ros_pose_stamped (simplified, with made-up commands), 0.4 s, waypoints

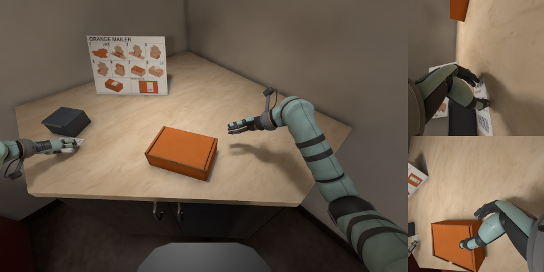R 500 -94 136, -6 97 -22, 52 -16 -84, 63, tips 12 1 105, 17 77 105, 3 77 105. L 498 569 13, 51 21 -84, -47 88 -7, 42, tips 12 -12 104, 18 -66 105, 3 -66 105. Base. Head 0 45. Camera 104 2 533, 67 0 -74, 0 -100 0
right_pose: {position: {x: 0.4996, y: -0.0938, z: 0.1357}, orientation: {x: -0.748, y: -0.228, z: -0.147, w: 0.605}}
right_gripper: {position: 0.0629}
right_thumb: {thumb_x: 0.0125, thumb_y: 0.0015, thumb_z: 0.1046}
right_index: {index_x: 0.0173, index_y: 0.0768, index_z: 0.1053}
right_middle: {middle_x: 0.0032, middle_y: 0.0772, middle_z: 0.1052}
left_pose: {position: {x: 0.4976, y: 0.5687, z: 0.0133}, orientation: {x: -0.242, y: 0.927, z: 0.037, w: 0.284}}
left_gripper: {position: 0.0419}
left_thumb: {thumb_x: 0.0118, thumb_y: -0.0119, thumb_z: 0.1044}
left_index: {index_x: 0.0177, index_y: -0.0663, index_z: 0.1054}
left_middle: {middle_x: 0.0032, middle_y: -0.0664, middle_z: 0.1054}
base: {forward: 0.0000, left: 0.0000, turn_left: 0.000}
head: {pan: 0.001, tilt: 0.780}

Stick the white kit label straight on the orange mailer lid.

right_pose: {position: {x: 0.4997, y: -0.0937, z: 0.1358}, orientation: {x: -0.748, y: -0.228, z: -0.147, w: 0.605}}
right_thumb: {thumb_x: 0.0124, thumb_y: 0.0016, thumb_z: 0.1046}
right_index: {index_x: 0.0165, index_y: 0.0765, index_z: 0.1060}
right_middle: {middle_x: 0.0039, middle_y: 0.0775, middle_z: 0.1053}
left_pose: {position: {x: 0.4959, y: 0.5676, z: 0.0179}, orientation: {x: -0.242, y: 0.928, z: 0.036, w: 0.283}}
left_thumb: {thumb_x: 0.0150, thumb_y: -0.0123, thumb_z: 0.1043}
left_index: {index_x: 0.0177, index_y: -0.0664, index_z: 0.1057}
left_middle: {middle_x: 0.0037, middle_y: -0.0668, middle_z: 0.1058}
base: {forward: 0.0000, left: -0.0001, turn_left: 0.000}
